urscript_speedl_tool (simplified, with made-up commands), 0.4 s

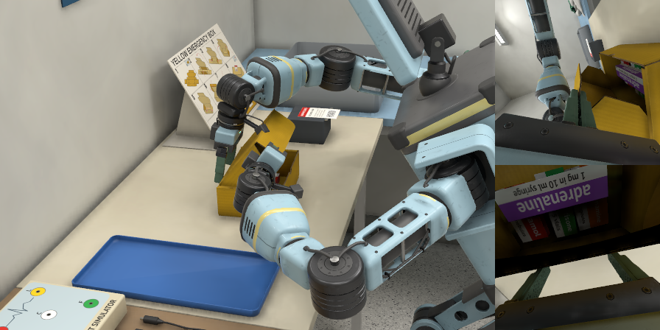R -88 767 1618, -18 98 2, -22 -2 -97, 100. L 29 671 1499, 22 -1 97, -55 82 13, 2. Base. Camera 1690, -2 42 91, 100 4 0

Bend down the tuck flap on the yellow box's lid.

right: speedl(in_tool([0.000, 0.000, 0.000, 0.00, 0.00, 0.00]), a=5)
right: rq_move(24)
left: speedl(in_tool([0.000, -0.006, 0.001, 0.00, 0.00, -0.17]), a=5)
left: rq_move(255)
set_base([0.000, 0.000, 0.000])
